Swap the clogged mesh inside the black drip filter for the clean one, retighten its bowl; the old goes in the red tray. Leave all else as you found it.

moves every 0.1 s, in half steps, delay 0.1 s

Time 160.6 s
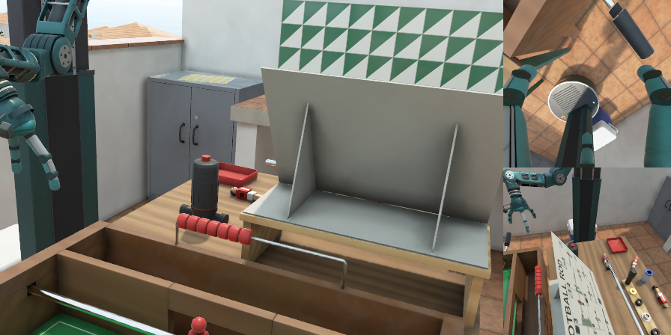C517 R387591488501600499401501516148t500416653i573542653m427542653e381537556

hold
R500494500
R500480500e500482500
R500464500e500464500
R500452500e500454500
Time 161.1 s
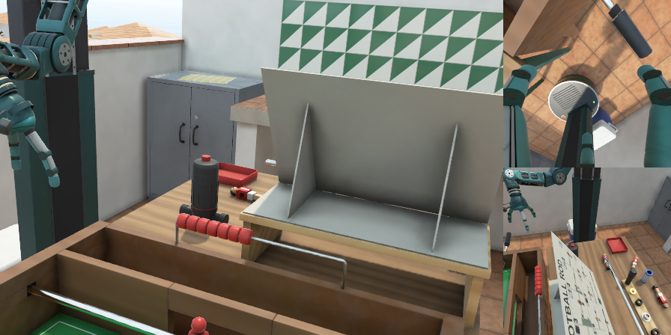C517 R387588488501600499401501516148t500416653i573542653m427542653e381536556

R501450502e500456500
R500452500e500456500
R500464500e500456500
Re500472500
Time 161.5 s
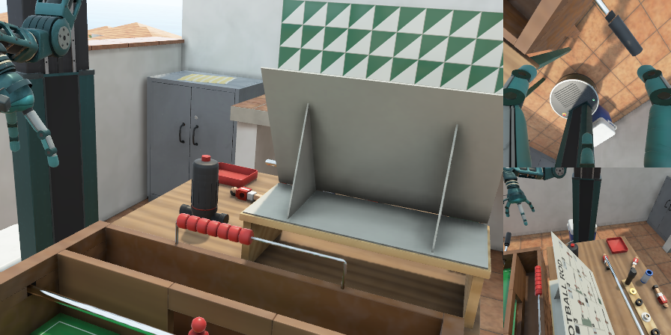C517 R387578488501600498401501516148t500416653i573542653m427542653e381527556

hold
hold
hold
hold
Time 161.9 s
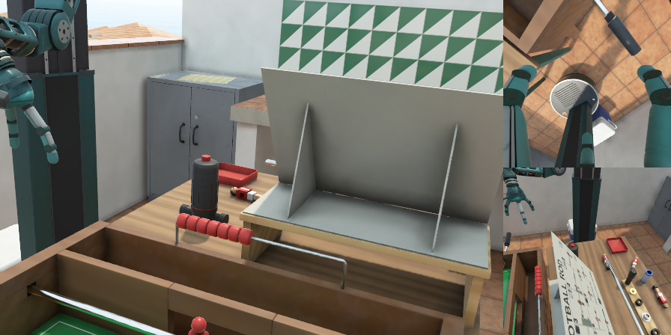C517 R387577488501600499401501516148t500416653i573542653m427542653e381523556

R532494511484500500500t500502500i498499500m502499500
R566492524468498498500t500508500i493496500m507496500
R594490537458496495500t500512500i490494500m510494500
R604488540454496494500t500511500i490494500m510494500
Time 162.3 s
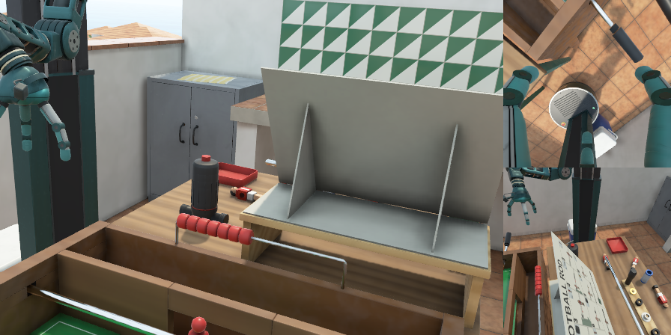C517 R396576490502599484401504514141t500421653i568539653m432539653e384529564

R607488540456496489500t500508500i491495500m509495500
R605488539462496487500t500505500i491495500m509495500
R603488535470494485500t500505500i491495500m509495500
R604488534479492486500t500506500i492495500m508495500
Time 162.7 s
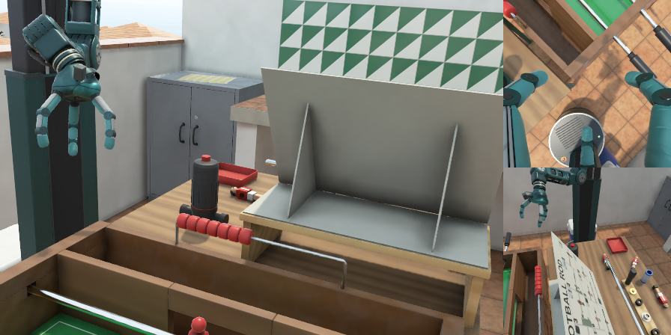C517 R418573497510589456402515509116t500432653i557533653m443533653e391538586

R606488533491494489500t500507500i497498500m503498500
R607488535503496495500t500508500i497498500m503498500
R607486532518498503500t500499500i496498500m504498500
R608486529528500513500t500507500i484491499m516491499
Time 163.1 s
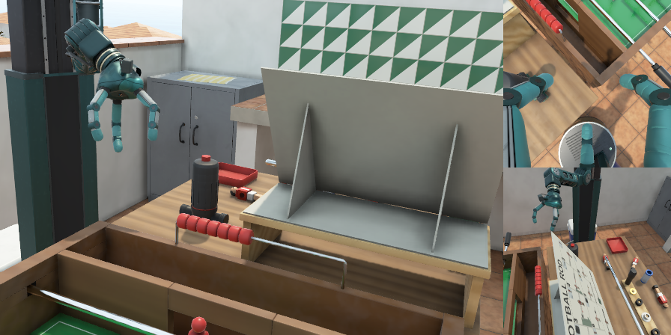C517 R440570505516587454402520505102t500440653i551530653m449529653e394540594

R609486528537502524500t500501500i499500500m501500500
R609488528542504533500t500505500i497498500m503498500
R607486527544508539500t500500499i507504500m493504500
R601488527545510543500
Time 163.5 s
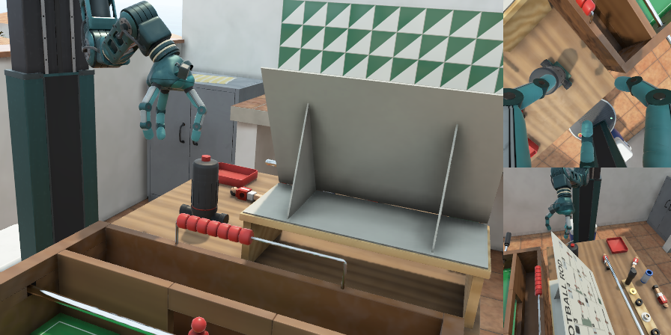C517 R462568511497598479401499510092t500443653i545526653m455526653e408534579

R582502522536508538500
R557518516525504528500
R529522510514502514500i501501500m499501500
hold
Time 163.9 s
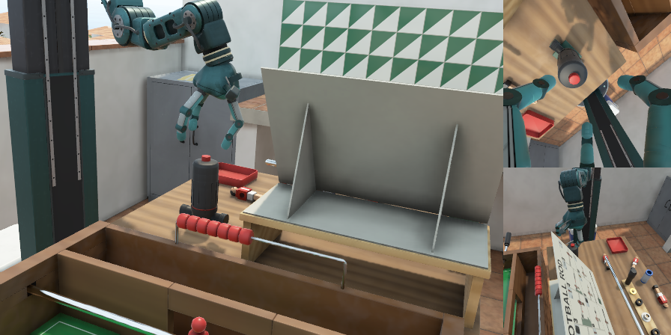C517 R477570516471596502405471512097t500443652i549528653m451528653e430518565

R498502501502500499500
hold
hold
R508526494t500502501i499499500m501499500
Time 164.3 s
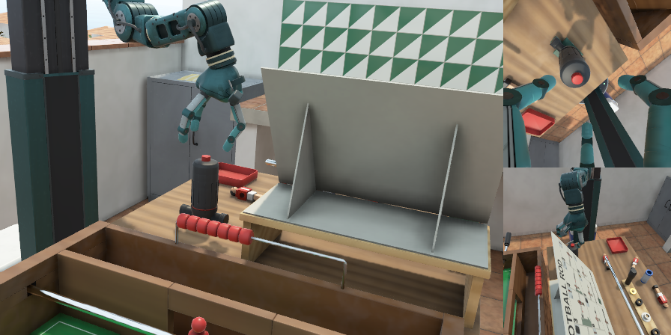C517 R477570516471596504405471511098t500443652i549528653m451528653e432516564

R516550487t500508501i494496500m506496500
R514562489t500512500i490494500m510494500
R508560491t500511500i490494500m510494500
R502558496t500506499i492495499m508495499
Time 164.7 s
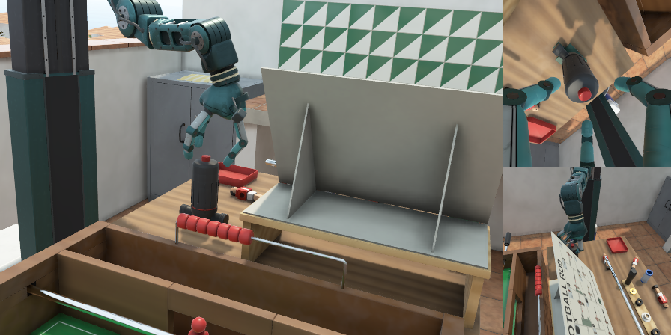C517 R479580514471596504405470511082t500452653i543525653m457525653e434513562

R502548499t500501500i499499500m501499500
R500530500t500503499i496498499m504498499
Rt500501500i500500501m500500501
hold
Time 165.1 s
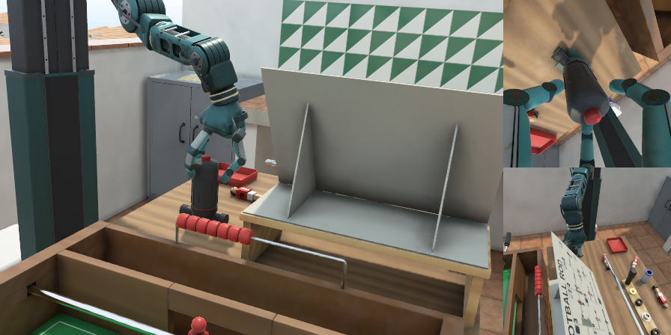C517 R479588514471596504405471511071t500456652i538522652m462522652e436510560

Ri501501500m499501500
Rt500502501i497498500m503498500
Rt500508501i492496500m508496500
Rt500512500i490494500m510494500
Rt500503500i498499500m502499500
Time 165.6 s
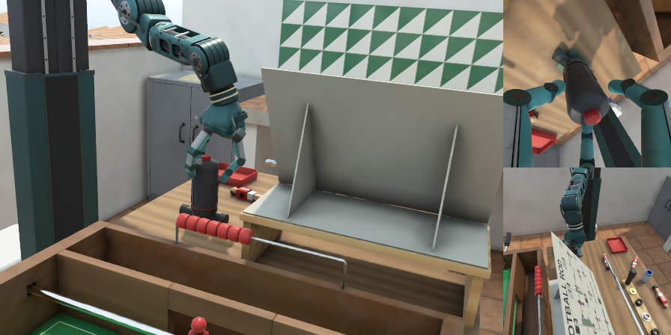C517 R479588514471596503405471511066t500459653i536520653m465520653e435510560

Rt500507498i491495497m509495497
Rt500516494i481489492m519489492
Rt500525491i471483486m529483486
Rt500524491i472484486m528484486
R500498500500498500500m528484486
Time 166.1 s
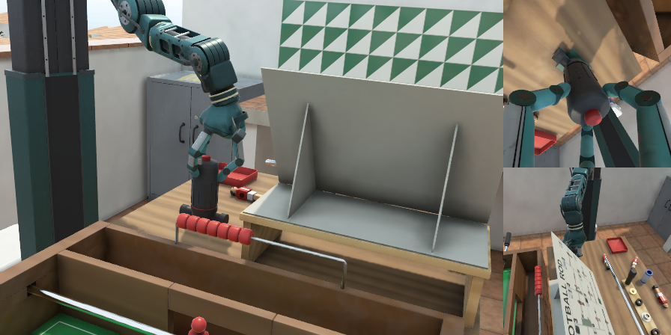C517 R479589514471596503405471511051t500466652i528516652m471517652e435511560

R500496503500488500500
R500496503500474500500
R500496503501456502500
R499496506501438502500
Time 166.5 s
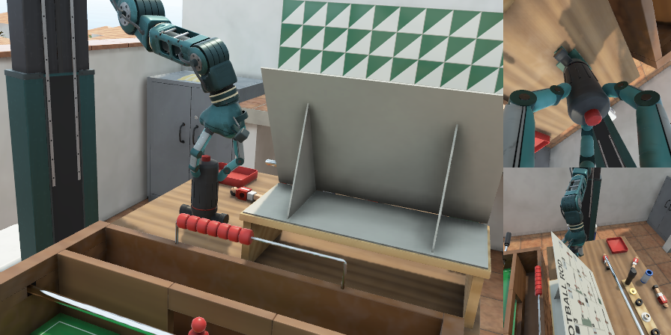C517 R480589514471596500404471500050t500466652i528516652m471517652e435511560

R498496507500412500500
R495496507500390500500
R495496507501380502500
R494496505500380503500
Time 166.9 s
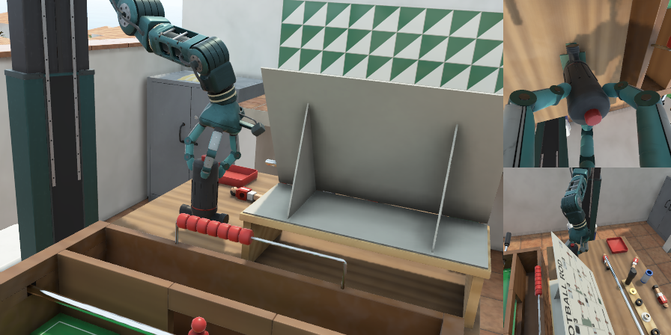C517 R479588514478596482424471441050t500466652i529516652m471517652e435512561

R494496505498380501500
R493496503500380500500
R491496502501380502500
R491496502500380503500
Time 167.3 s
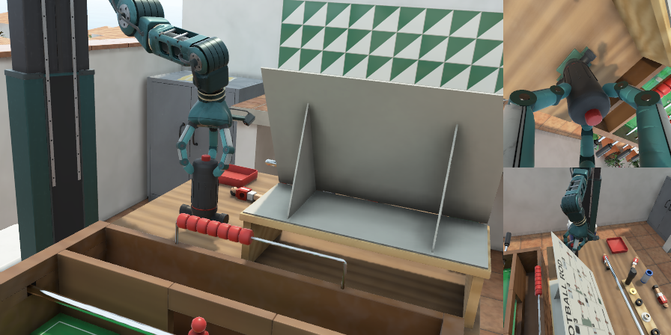C517 R479588514500596471496471404050t500466652i529517652m471517652e434512561

R492496499498382501500
R492496499498382501500
R493496498498380501500
R495496497498380501500
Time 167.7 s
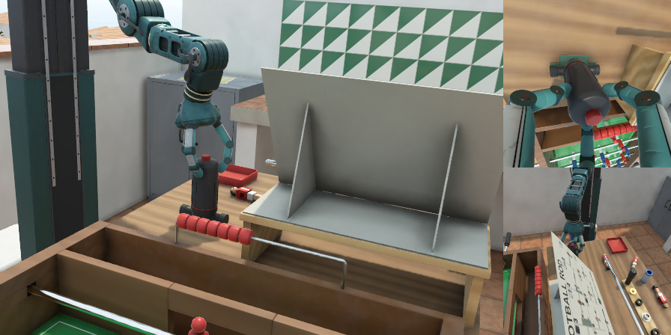C517 R479588514522596480569471434050t500466652i529517652m471517652e434512561

R493496495498380501500
R496496495497380500500
R498496494499380498500
R498496494499380498500
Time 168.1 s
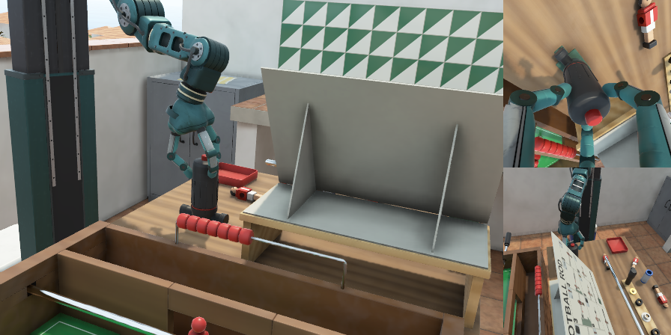C517 R479588514529596503595471509050t500466652i528516652m471517652e435512561

R501496494499378498500
R502496496497378500500
R502496496499380498500
R503496497499384498500
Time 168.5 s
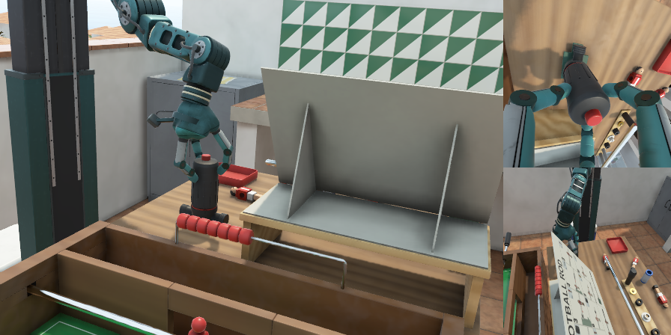C517 R479588514516596524555471579050t500466652i528516652m471517652e435511560

R503496497499400498500
R502496499499424496500
R499496498500458497500
R499496498
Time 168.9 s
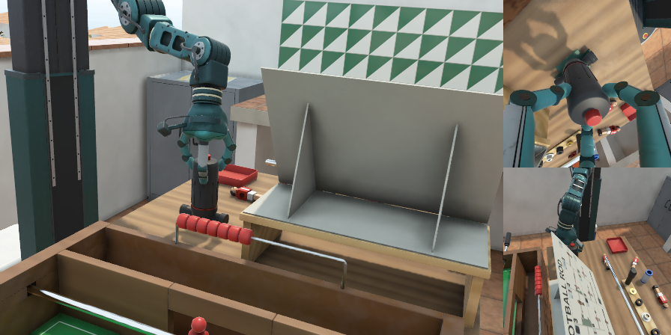C517 R479588514499596529497471596050t500466652i528516652m471517652e435511560

hold
R499496498500500497500
hold
hold
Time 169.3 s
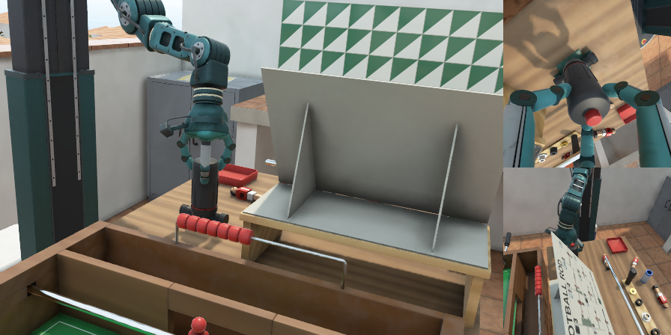C517 R479588514498596529494471596050t500466652i528516652m471517652e435511560

Rt500517494i479488491m522488491
Rt500506499i492496498m508496498
R499496498500502500500t500499500i501500500m499500500
R499496498500506500500t500499500
R497498500502528499500t500498500i502501500m499500500
R497498500500554497500t500498500i502501500m499500500
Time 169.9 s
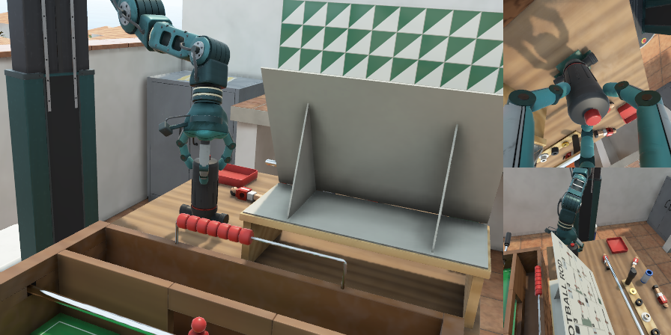C517 R479588514498596529497471596055t500464652i530517652m468518652e435511560

R497498503499586498500t500497500i503502500m498501500
R497500503500610500500m499501499
R497502503500620500500
R497500503500622500500
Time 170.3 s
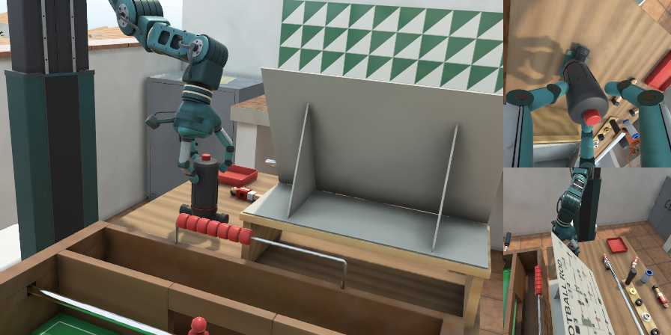C517 R478587514517596524556471578060t500461652i532519652m466519652e434512561

R497500505500622500500i501501500m499500500
R499498506502622499500t500499500
R499500506503622500500i502501500
R501500504501622502500
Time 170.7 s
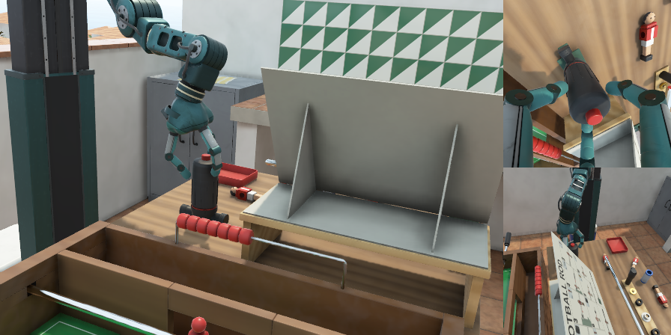C517 R478587514530595501595470507062t500460652i533519652m466520652e434513562

R503498503501622502500
R504500505500624500500
R503500503500624500500
R503500503502622499500
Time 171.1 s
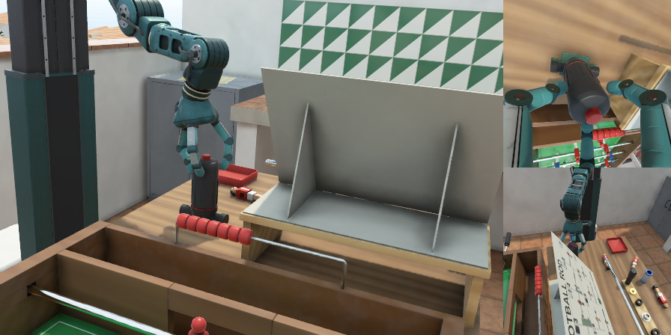C517 R479588515520596478566471430063t500460652i535520652m466520652e434512561

R504498502502622499500
R504500499500622500500
R504500499500622500500
R503500497500622500500
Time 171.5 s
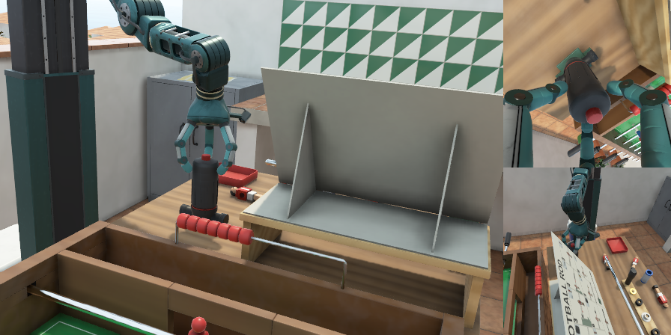C517 R479587515496595471489470405063t500460652i535520652m466520652e435512561

R503500497500622497500
R503500495499622498500
R502500496500622500500
R502500496500620500500
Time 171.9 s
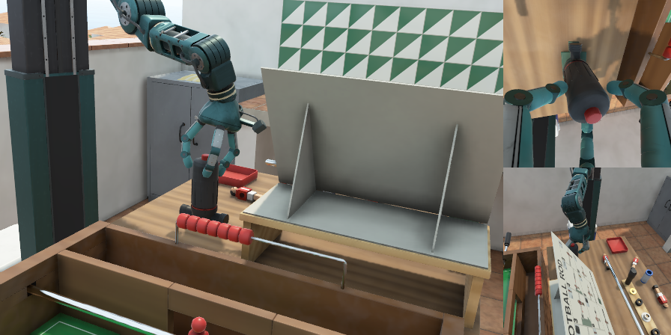C517 R479587514475595484420470449063t500460652i535520652m466520652e435511561

R502500496499600498500
R502500496499576498500
R499500498499542498500
R500500500
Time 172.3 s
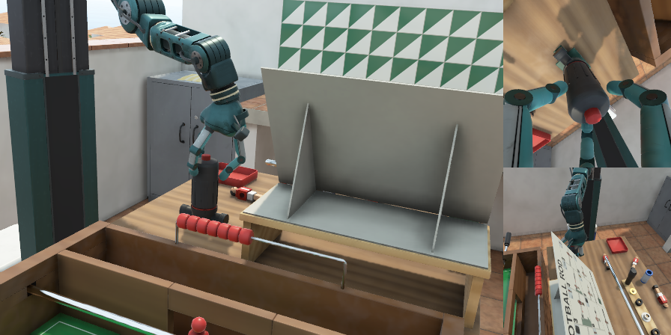C517 R480587514471596503405471509063t500460652i535520652m466520652e435511560

hold
hold
Rt500502500i498499500m501499500
Rt500508500i493496500m506496500
Rt500502500i497499500m502499500
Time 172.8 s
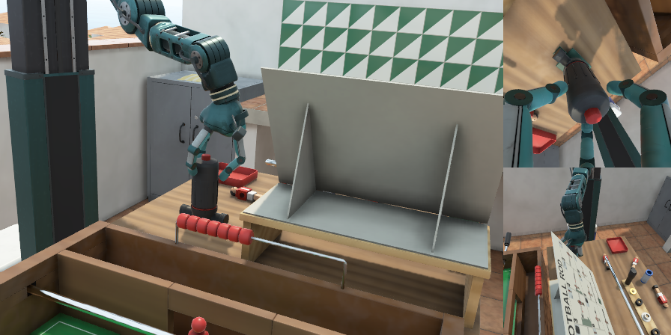C517 R480588514471596503405471511063t500460652i535520652m466520652e435511560

Rt500510498i488493497m512493497
R500498500501498502500t500517494i479488492m522487492
R500498500501494502500t500524490i472484486m529483486
R498498501500474500500t500523491i473485487
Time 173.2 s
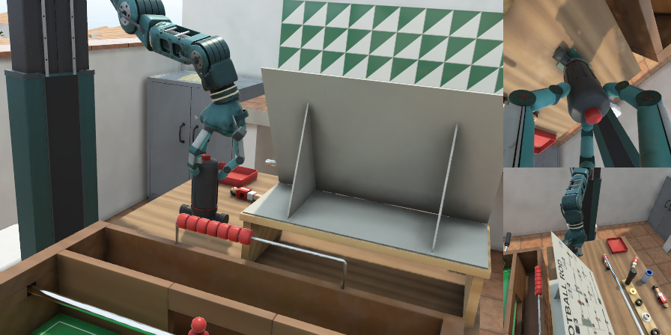C517 R480588514471596503405471510052t500465652i529517652m470517652e435511560

R500498503500446500500
R498496504500414500500t500521492
R497496505500392500500
R497496505500380500500
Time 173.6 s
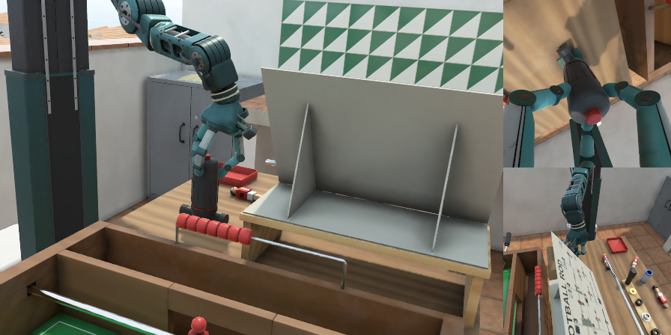C517 R480588514472596493407471476051t500466651i529517651m471517652e435511561

R494496505498378501500
R494496505498378501500
R494496502500378503500
R493496501501378502500
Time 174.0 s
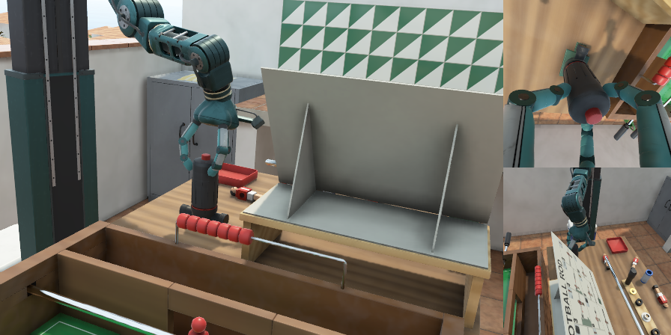C517 R479587514488595473458470414051t500466651i529517652m471517651e434513562

R493496501501378502500
R493496501498378501500
R493496498498378501500
R495496497500378500500
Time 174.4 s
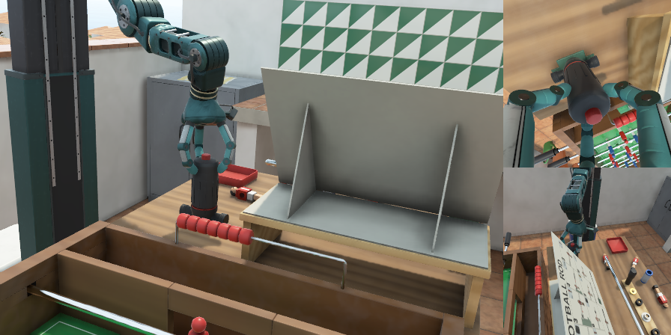C517 R479587514513595473540470413051t500466651i529517652m471517651e434513562

R495496497500378500500
R496496495498378501500
R496496495497376500500
R499496496499376498500
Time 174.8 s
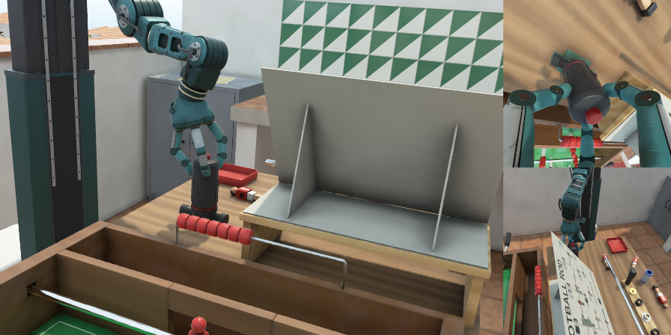C517 R479587514529596493592471475051t500466651i529517652m471517651e434512561

R499496496499378498500
R499496496499378498500
R502496496499376498500
R503496497499376498500
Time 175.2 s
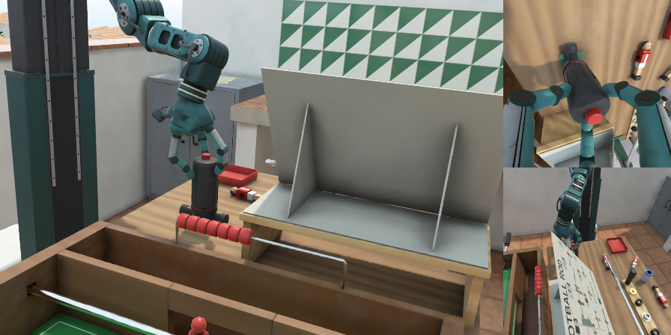C517 R479587514524595518578470555051t500466651i529517652m471517652e434512560

R503496497499380498500
R502498499499398498500
R502498499499424498500
R499498498500458497500
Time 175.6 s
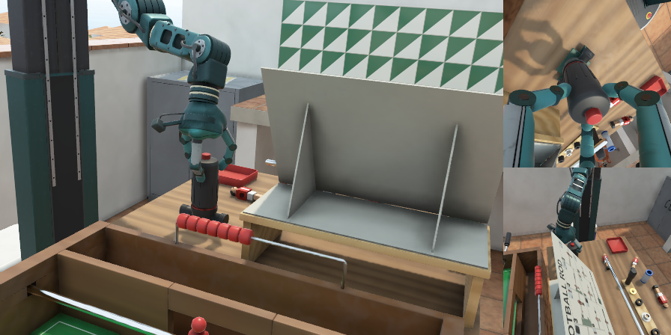C517 R479587514503595530513470595051t500466651i528516652m471517651e435510560

R499498498500484497500
hold
hold
Rt500516495i480488491m521487491
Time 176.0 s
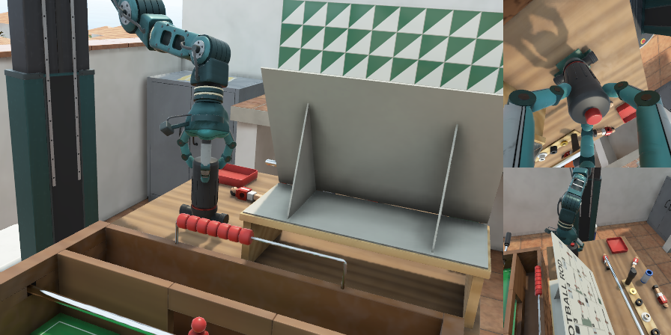C517 R479587514498596529494471595051t500466651i528516651m471517651e435511560

Rt500505499i493496498m508495498
Rt500499500i501500500m499500500
R497498500502506499500t500499500
R497498500502528499500t500498500i502501500m499500500
R498500501500556497500t500498500i502501500m500500499
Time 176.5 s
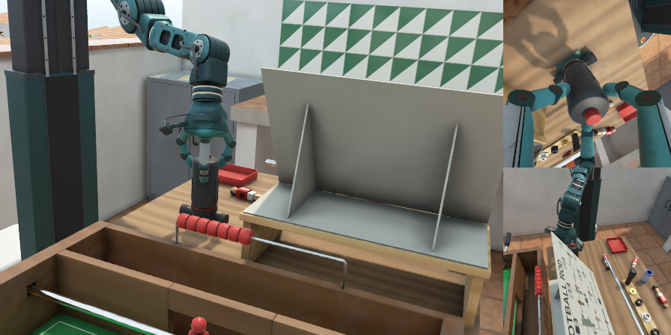C517 R479587513499595530497470595055t500464652i529517652m467519652e435511560

R497500503499586498500t500497500i503502500m500500499
R495500504500610500500t500499500i502501500
R498500504500620500500m499500500
R498500504500622500500
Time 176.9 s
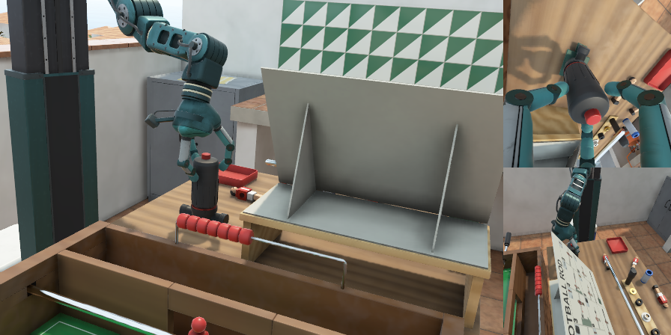C517 R478587514518596524556470577060t500462652i532519652m466519652e434512561

R498500504501622502500t500499500i501501500
R498500504503622500500i502501500m499500500
R499500506502622499500t500498501m499501501
R499500506500622500500
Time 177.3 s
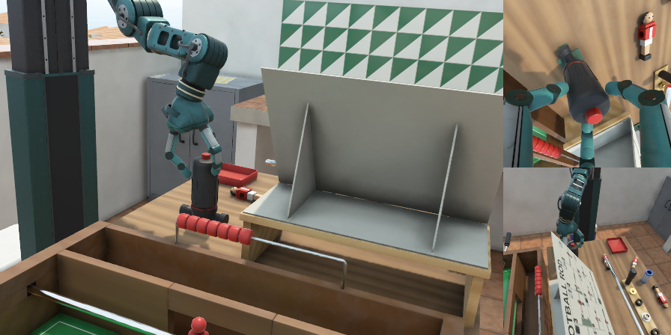C517 R478587514530595502595470506061t500461652i533519652m466519652e434513561

R502498506500622500500i501501501
R504500505500622500500
R503500503503622500500
R504500502502622499500
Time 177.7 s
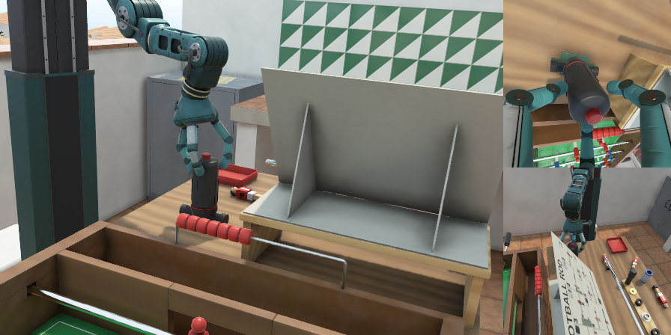C517 R479587515520595478566470431064t500460653i535520653m465520653e434514562

R504500499500624500500
R504500499500624500500
R504498499502624499500
R504500499502622499500
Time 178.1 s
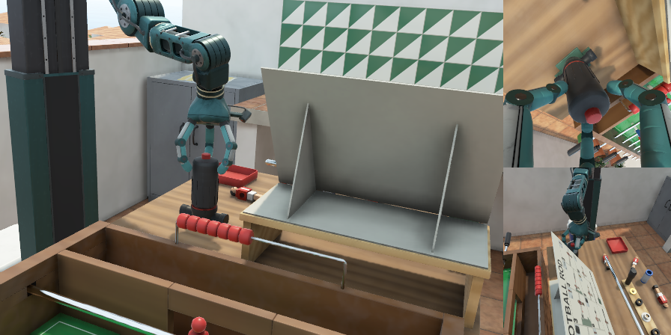C517 R479587514496595470488470405064t500460653i535520653m465520653e435512562

R503500497500622500500
R502500496500622500500
R502500496499622498500
R502500493499620498500
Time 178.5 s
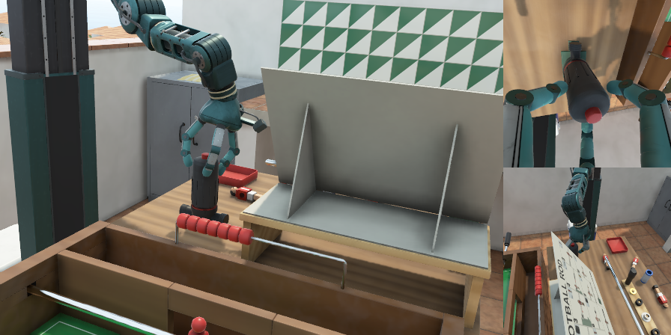C517 R479587514474595485420470449064t500460653i535520653m465520653e436511561

R502500496499600498500
R500498497499576498500
R500500500500542500500
hold
